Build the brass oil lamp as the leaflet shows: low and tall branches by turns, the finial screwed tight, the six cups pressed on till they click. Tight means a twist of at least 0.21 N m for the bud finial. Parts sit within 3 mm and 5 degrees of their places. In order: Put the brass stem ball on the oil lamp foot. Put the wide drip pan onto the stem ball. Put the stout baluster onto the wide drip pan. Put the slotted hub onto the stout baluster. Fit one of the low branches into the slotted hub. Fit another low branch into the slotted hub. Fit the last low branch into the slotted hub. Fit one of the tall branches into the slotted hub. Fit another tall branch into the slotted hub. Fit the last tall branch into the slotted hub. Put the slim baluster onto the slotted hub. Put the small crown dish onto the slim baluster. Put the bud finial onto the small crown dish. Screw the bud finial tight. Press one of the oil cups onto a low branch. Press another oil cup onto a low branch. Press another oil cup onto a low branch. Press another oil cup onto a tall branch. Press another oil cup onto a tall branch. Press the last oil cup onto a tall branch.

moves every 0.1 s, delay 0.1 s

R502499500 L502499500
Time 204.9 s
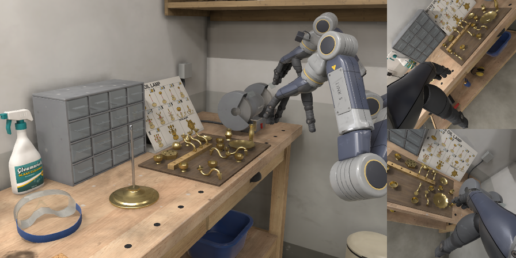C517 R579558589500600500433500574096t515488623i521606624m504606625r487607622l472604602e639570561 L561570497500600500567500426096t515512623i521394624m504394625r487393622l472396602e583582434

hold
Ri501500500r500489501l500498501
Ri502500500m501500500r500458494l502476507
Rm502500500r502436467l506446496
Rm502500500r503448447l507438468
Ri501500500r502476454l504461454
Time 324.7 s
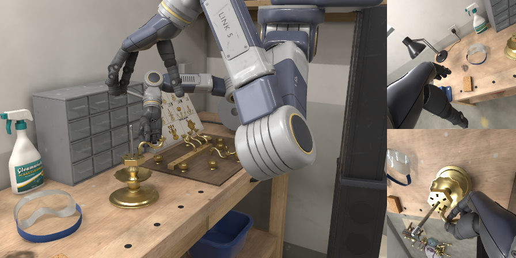C517 R458594527518524405475595519000t515538624i516556625m507545563r490543556l478542551e533562589 L475535424500600500596500473096t515512623i521394624m504394625r487393622l472396602e527547382

hold
hold
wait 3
R501500501
hold
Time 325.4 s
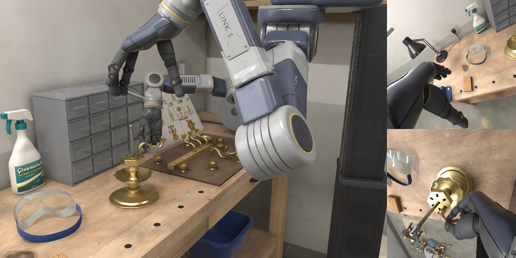C517 R458594527518524405475595519000t515538624i516556625m507545563r490543556l478542551e533562589 L475535424500600500596500473096t515512623i521394624m504394625r487393622l472396602e527547382

R501500500
R501501500
hold
R502501501
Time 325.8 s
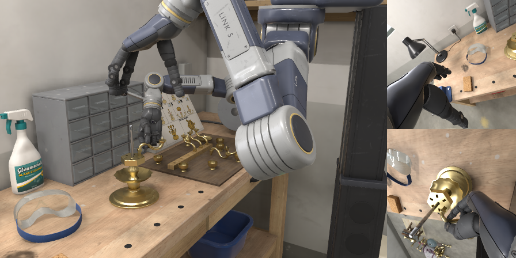C517 R458595527518524405475595519000t515538624i516556625m507545563r490543556l478542551e533562589 L475535424500600500596500473096t515512623i521394624m504394625r487393622l472396602e527547382

hold
hold
R501499500
Rt505513495
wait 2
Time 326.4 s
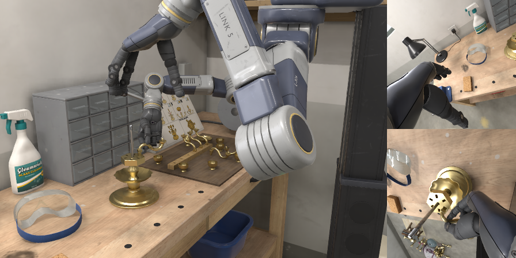C517 R458595527518524405475595519000t515538624i516556625m507545563r490543556l478542551e533562589 L475535424500600500596500473096t515512623i521394624m504394625r487393622l472396602e527547382

R502502501
R502506501
R501508501
R501507500
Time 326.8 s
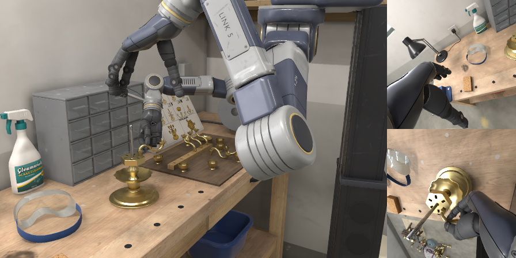C517 R458597527518524405475595519000t516538624i516556625m507545563r490543556l478542551e534563588 L475535424500600500596500473096t515512623i521394624m504394625r487393622l472396602e527547382

hold
hold
hold
R501501501t502507498i501494498
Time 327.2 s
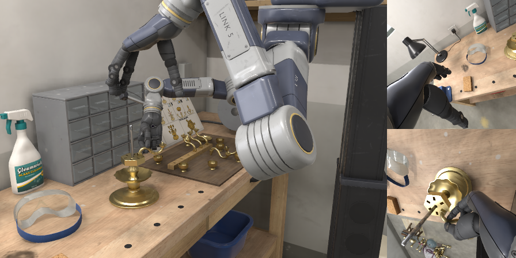C517 R458598527518524405475595519000t516537624i516556625m507545563r490543556l478542551e534563588 L475535424500600500596500473096t515512623i521394624m504394625r487393622l472396602e527547382

Rt501500500i500499500
Rt500499500i500502500
R501500500t500498500i499503500
R501499500t500497500i499504500
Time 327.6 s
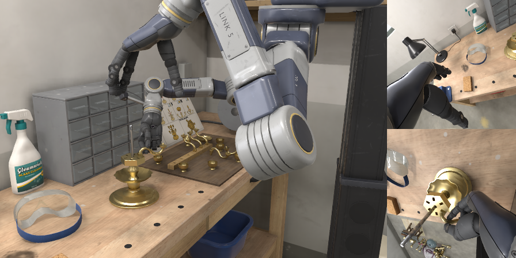C517 R458599527518524405475595519002t515534624i516557625m507545563r490543556l478542551e534563588 L475535424500600500596500473096t515512623i521394624m504394625r487393622l472396602e527547382

R501498501t500496500i499505500m500500502r500499502l500499501
R500497506m500501504r500499504l501497503
R500496512i500503500m500500505l501498505
R500496513m499498508r500499507
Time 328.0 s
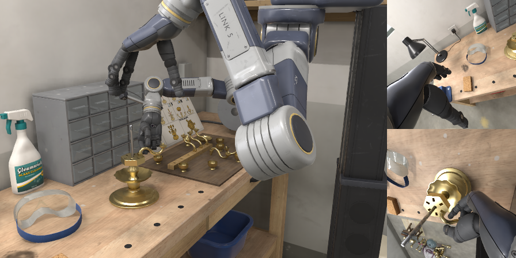C517 R458598530518524405475595519008t515531624i515562625m507546567r490541560l479539554e534563589 L475535424500600500596500473096t515512623i521394624m504394625r487393622l472396602e527547382

R500497511i500501500m499497505r500499505l500500502
R500498506m500499504r500499505l500501503
R501499502m500500502
Rm500500502l500500503
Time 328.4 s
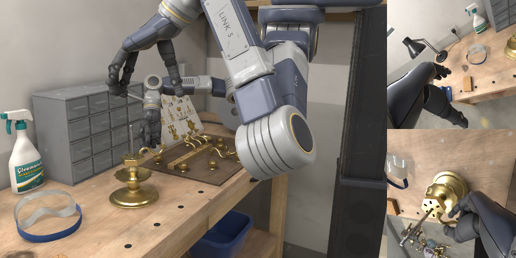C517 R457597533518524405475595519008t515531624i516563625m507543572r490540566l479540557e533562589 L475535424500600500596500473096t515512623i521394624m504394625r487393622l472396602e527547382

Rm500500502
R502498501500501500500t500498500i499501500
R502493503501502501500
R504486506503503502500i500501500
R506476512505506503500e512497513
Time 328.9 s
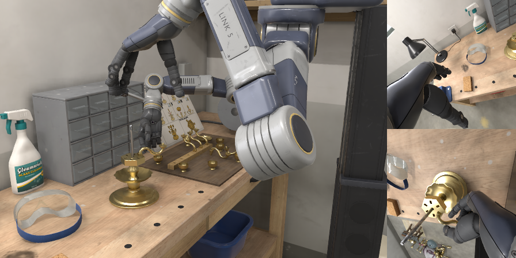C517 R457595533516525404474594521010t515529624i515564625m507543574r490540566l478539559e535562591 L475535424500600500596500473096t515512623i521394624m504394625r487393622l472396602e527547382

R509467518507509505500e517495518
R514459526510512506500e521494521
R519456532512515506500e524493521
R526468538514517505500e532497519
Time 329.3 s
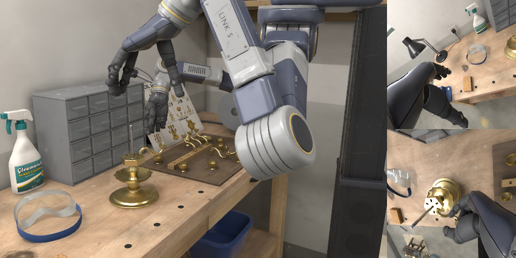C517 R461581543498538408472589537010t515529624i515565625m507543574r490540566l478539559e545560600 L475535424500600500596500473096t515512623i521394624m504394625r487393622l472396602e527547382

R533484543516518504500e539502514
R537500543517519503500e544508507
R538512541517519502500e546511500
R537520538518519500500e543512495
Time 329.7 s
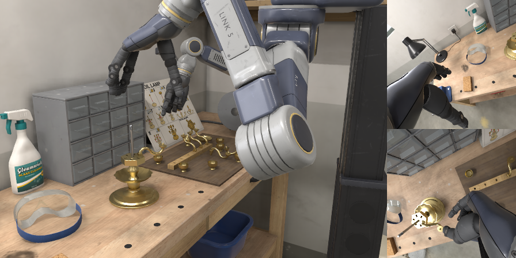C517 R474576562470558424481574564010t515529624i515565625m507543574r490540566l478539559e564563603 L475534424500600500596500473096t515512623i521394624m504394625r487393622l472396602e527547382

R537523535518519498500e539512491
R536524534518519496500e535510489
R536526534518520495500e532507489
R536529533517520494500e529505490
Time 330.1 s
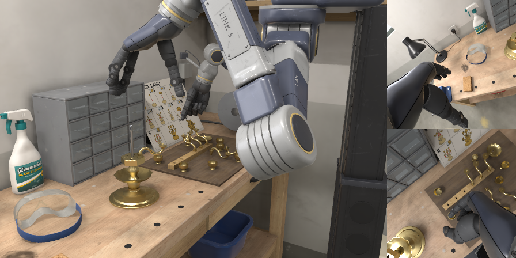C517 R488587579454576454504554584010t515529624i515565625m507543574r490540566l478539559e581567599 L475534424500600500596500473096t515512623i521394624m504394625r487393622l472396602e527547382

R536531533516519492500e525503492
R535532533515518490500e520500493
R535533532514517490500e517499495
R534533531512516490500e515498496
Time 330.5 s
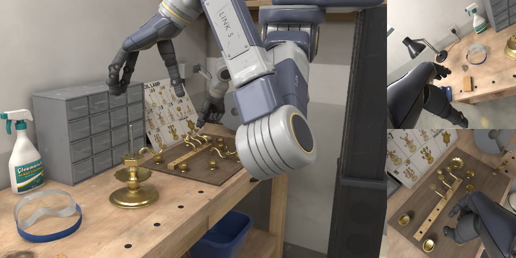C517 R503600595454588487534531589010t515529624i515565625m507543574r490540566l478539559e591568596 L475534424500600500596500473096t515512623i521394624m504394625r487393622l472396602e527547382

R531531529509514491500e512498497
R525525523506510493500
R518519516504506496500
R511513510502503498500
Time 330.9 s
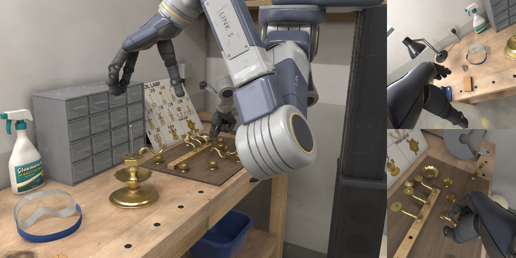C517 R515613607463593505552516584010t515529624i515565625m507543574r490540566l478539559e596567595 L475535424500600500596500473096t515512623i521394624m504394625r487393622l472396602e527547382

R506509504
R502504501
R501501500
hold
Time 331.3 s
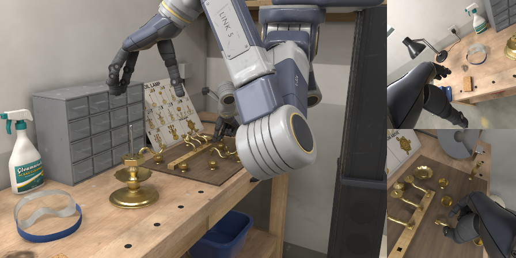C517 R517616609465593507554514583010t515529624i515565625m507543574r490540566l478539559e597567594 L475535424500600500596500473096t515512623i521394624m504394625r487393622l472396602e527547382

hold
R500506500
R500513500500499500500
R500517500
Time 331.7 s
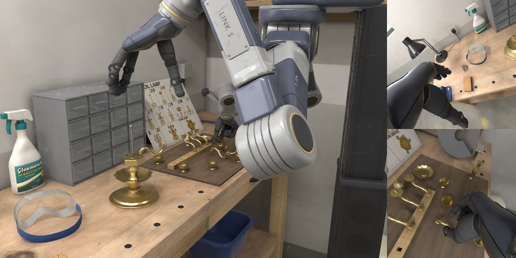C517 R517619609465593507553514583010t515529624i515565625m507543574r490540566l478539559e597567594 L475534424500600500596500473096t515512623i521394624m504394625r487393622l472396602e527547382

R501517500
R501514499
R502511499
R501506500
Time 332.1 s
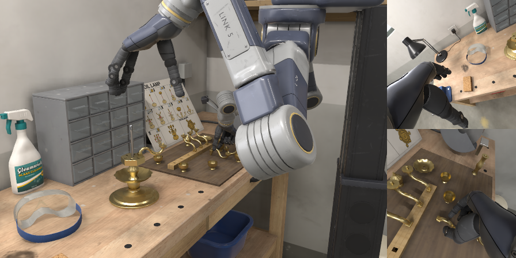C517 R517626609465593506553514584010t515529624i515565625m507543574r490540566l478539559e597568593 L475535424500600500596500473096t515512623i521394624m504394625r487393622l472396602e527547382

hold
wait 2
Rt500505500i500495500
hold
Rt500505500i500495500
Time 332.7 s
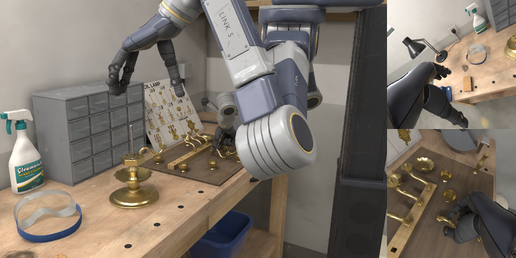C517 R517626609465593506553514584007t515531624i515563626m507543574r490540566l478539559e597568592 L475535424500600500596500473096t515512623i521394624m504394625r487393622l472396602e527547382

Rt500505500i500495500
Rt500504500i501495500
Rt500504500i501495500
Rt500501499i500498499
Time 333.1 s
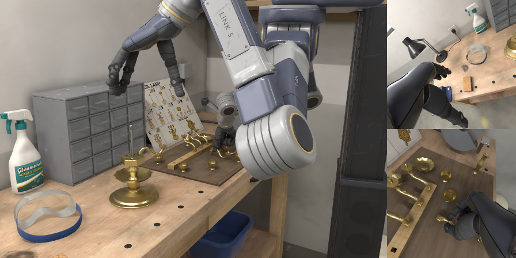C517 R517626609465593506553514584000t515535625i516557626m507543574r490540566l478539559e597568592 L475535424500600500596500473096t515512623i521394624m504394625r487393622l472396602e527547382

Rt501507497i501492497m500500499r500500499
Rt501514495i502487495m500500497r500500497l501500497
Rt502517494i503484493
Rm500500497r500500497
